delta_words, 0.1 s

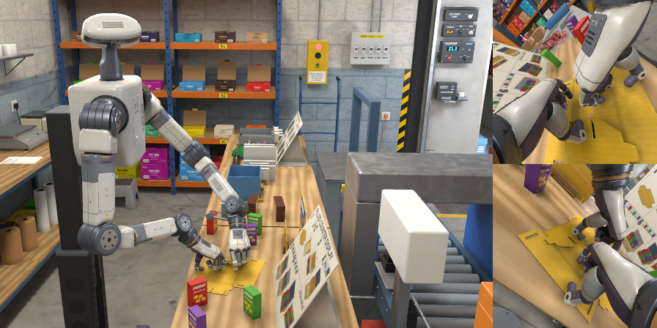R -125 891 1584, 1 100 1, 100 -1 9, 27, tips 16 18 107, 16 76 108, 6 44 74, -10 40 66, -21 39 60. L -37 874 1583, 1 99 -10, -8 10 99, 33, tips 17 -14 109, 15 -80 110, 6 -44 74, -10 -40 66, -22 -39 60. Base. Camera 890, 0 29 96, 100 -1 0

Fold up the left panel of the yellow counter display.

R left 2 down 10 near 2 tipleft 1 open 7t502495500i499506502m500500500r500500500l500500500 L right 6 down 2 near 1 tipaway 0t498500501i500500500m500500500r500500500l500500500 B500500500
